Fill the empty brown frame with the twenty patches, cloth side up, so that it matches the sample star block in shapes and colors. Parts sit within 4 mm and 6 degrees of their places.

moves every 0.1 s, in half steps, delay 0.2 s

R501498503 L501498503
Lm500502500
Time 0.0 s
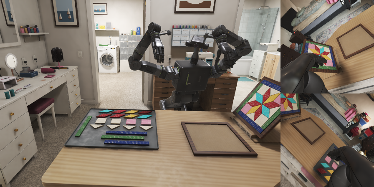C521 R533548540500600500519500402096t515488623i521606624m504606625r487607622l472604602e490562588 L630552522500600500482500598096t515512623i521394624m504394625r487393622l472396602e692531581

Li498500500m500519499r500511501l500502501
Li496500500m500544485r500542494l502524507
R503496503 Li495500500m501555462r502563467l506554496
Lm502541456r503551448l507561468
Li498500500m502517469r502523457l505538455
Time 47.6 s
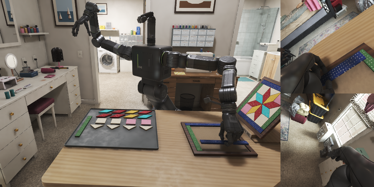C521 R392511591500600500433500425096t515488623i521606624m504606625r487607622l472604602e405526654 L598622414493600500501500600009t518470606i518436608m507455564r490458557l478459552e631551507

L499504485501500504500i501505498
L500506481501502504500
L499508483499502504500
L499512489
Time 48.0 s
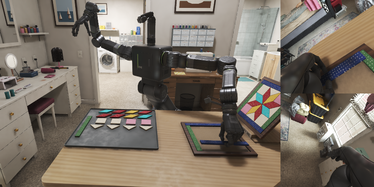C521 R392511591500600500433500426096t515488623i521606624m504606625r487607622l472604602e405526654 L598622412491600501501499600009t518470606i518436608m507455564r490458557l478459552e630551505

L499516497
L498514499
L498510499
L500504500
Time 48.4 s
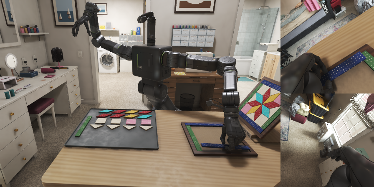C521 R392511591500600500433500425096t515488623i521606624m504606625r487607622l472604602e405526654 L598626410489599500502500600009t518470606i518436608m507455564r490458557l478459552e629551504

L502500501
L504498499
L504498499
L503500499501500498500
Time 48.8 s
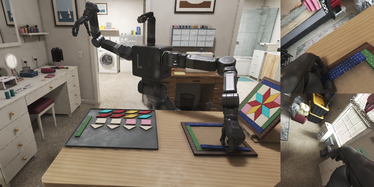C521 R392511591500600500433500426096t515488623i521606624m504606625r487607622l472604602e405526654 L598626410489599500502500600009t518470606i518436608m507455564r490458557l478459552e629551504

L501504498499502496500
L497504497500502494500
L497502495501500492500
L496500492
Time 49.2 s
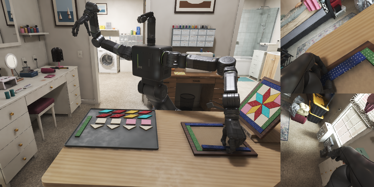C521 R392511591500600500433500426096t515488623i521606624m504606625r487607622l472604602e405526654 L599627410492600500502500600009t518470606i518436608m507455564r490458557l478459552e628551503

L497500495t500498499i501504498
L497500497501500498500t500499500i500501500
Lt500501500i500499500
Li500498500
